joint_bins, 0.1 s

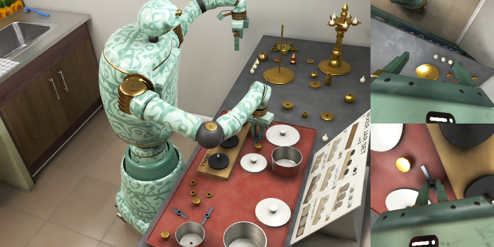R joints 90 22 -84 91 115 -111 37, 528 -76 17, 0 0 -100, -92 39 0, 19. L joints 108 83 -73 123 155 -138 95, 385 384 188, 0 0 -100, 0 100 0, 110. Torso joints 230. Base. Camera 628 -1250 1061, -25 73 -63, 96 25 -9

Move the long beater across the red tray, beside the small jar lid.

129 128 128 128 129 127 128 1 128 128 128 128 128 128 128 255 128 128 128 128
